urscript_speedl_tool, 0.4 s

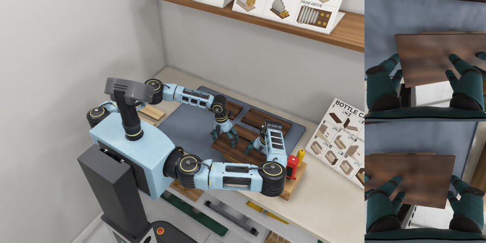R 263 1186 928, -16 98 12, 78 20 -60, 90, tips 19 -53 131, 19 53 131, -19 53 131, -19 -52 131. L 123 1180 1035, 15 98 -12, 78 -19 -59, 91, tips 19 53 131, 19 -54 131, -19 -54 131, -19 53 131. Base. Camera 1291, -6 71 71, 100 8 0

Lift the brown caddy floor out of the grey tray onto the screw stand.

speedl(in_tool([-0.003, 0.017, 0.023, 0.00, 0.00, 0.00]), a=5) # right
rq_move(83) # right
set_thumb([0.000, 0.000, 0.000]) # right
set_index([0.000, 0.000, 0.000]) # right
set_middle([0.000, 0.000, 0.000]) # right
set_ring([0.000, 0.000, 0.000]) # right
speedl(in_tool([-0.004, 0.007, 0.027, 0.00, 0.00, 0.00]), a=5) # left
rq_move(81) # left
set_thumb([0.000, 0.000, 0.000]) # left
set_index([0.000, 0.000, 0.000]) # left
set_middle([0.000, 0.000, 0.000]) # left
set_ring([0.000, 0.000, 0.000]) # left
set_base([0.000, 0.000, 0.000])
